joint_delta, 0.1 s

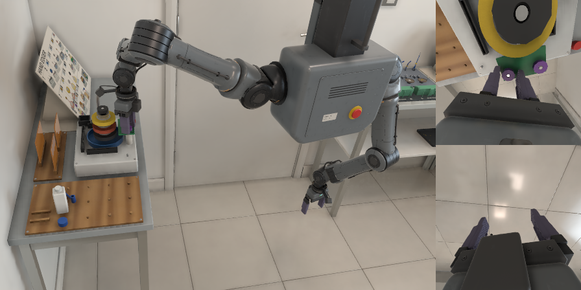R joints -22 10 -9 67 -8 -43 12, 169 -270 378, 0 0 -100, 11 -99 0, 94. L joints 7 121 -33 115 -56 19 -17, 300 564 931, 0 0 -100, 81 -59 0, 36. Torso joints 348. Base. Camera -875 790 1777, 71 -35 -61, -39 -92 8

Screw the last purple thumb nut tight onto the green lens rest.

L537471495496458485781500 B500500500
